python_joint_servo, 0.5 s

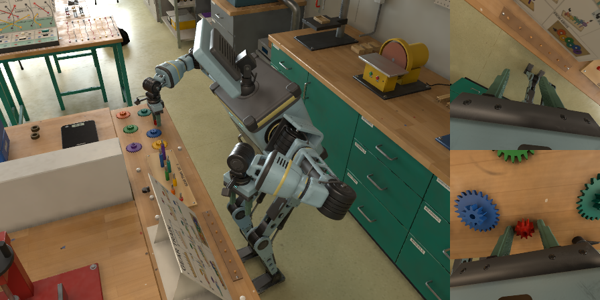R joints 88 94 -70 116 -92 80 -160, 367 -497 16, 1 1 -100, 4 -100 -1, 48. L joints 147 83 -94 128 -71 107 -114, 345 383 195, 0 0 -100, 31 -95 0, 60. Torso joints 398. Base. Camera 777 1168 1131, -34 -71 -62, -90 44 -1
right.servo_j([1.537, 1.639, -1.226, 2.023, -1.610, 1.399, -2.786])
right.gripper.move(0.048)
left.servo_j([2.562, 1.445, -1.646, 2.227, -1.242, 1.873, -1.995])
left.gripper.move(0.060)
torso.move(0.398)
base.move(0.000, 0.000, 0.000)

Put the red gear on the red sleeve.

right.servo_j([1.545, 1.644, -1.214, 2.027, -1.601, 1.416, -2.787])
right.gripper.move(0.022)
